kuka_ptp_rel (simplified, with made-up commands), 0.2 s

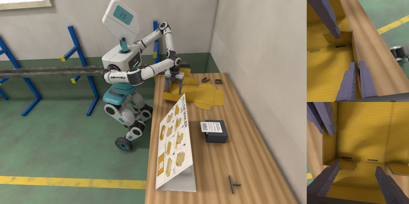R joints 110 23 -101 84 -71 89 -28, 492 -97 84, -1 0 -100, 100 -4 -1, 84. L joints 125 26 -126 109 -44 39 -37, 412 -13 55, -1 -50 -87, -100 2 0, 9. Torso joints 237. Base. Camera 722 -1038 820, -30 70 -65, 94 34 -7

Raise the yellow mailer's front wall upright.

R: PTP_REL {A1 0.02, A2 0.01, A3 0.01, A4 0.06, A5 -0.01, A6 0.01, A7 0.05}
R: GRIP(84.2)
L: PTP_REL {A1 0.00, A2 0.03, A3 0.07, A4 -0.09, A5 0.04, A6 0.11, A7 -0.08}
L: GRIP(0.1)
